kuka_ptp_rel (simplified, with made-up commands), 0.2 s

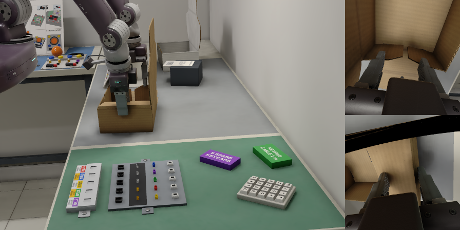R joints -6 22 45 80 28 34 -18, 450 -88 82, 0 27 -96, 1 -96 -27, 54. L joints -10 25 38 84 0 33 -81, 458 120 87, 1 0 -100, -100 2 -1, 62. Torso joints 709. Base. Camera 644 -1332 513, -4 94 -35, 100 3 -4

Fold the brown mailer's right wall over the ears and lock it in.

R: PTP_REL {A1 -4.34, A2 2.80, A3 -2.46, A4 0.65, A5 -11.99, A6 -2.98, A7 14.18}
R: GRIP(50.2)
L: GRIP(62.8)
